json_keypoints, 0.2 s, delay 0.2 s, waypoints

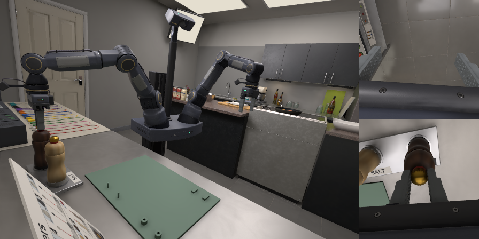R 160 -742 1048, 0 0 -100, -100 -9 0, 24. L 483 166 1139, 0 0 -100, 0 100 0, 110. Base. Camera 968 -784 1291, -71 66 -25, 65 75 11
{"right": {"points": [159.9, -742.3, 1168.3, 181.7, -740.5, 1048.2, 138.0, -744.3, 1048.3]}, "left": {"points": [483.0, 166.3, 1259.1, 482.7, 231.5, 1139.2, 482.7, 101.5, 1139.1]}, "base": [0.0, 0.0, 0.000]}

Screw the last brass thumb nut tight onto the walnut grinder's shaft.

{"right": {"points": [159.9, -741.8, 1168.2, 186.9, -739.5, 1048.2, 132.6, -744.2, 1048.3]}, "left": {"points": [483.3, 166.7, 1259.4, 483.1, 231.8, 1139.4, 483.2, 101.8, 1139.4]}, "base": [-0.5, -0.3, 0.000]}
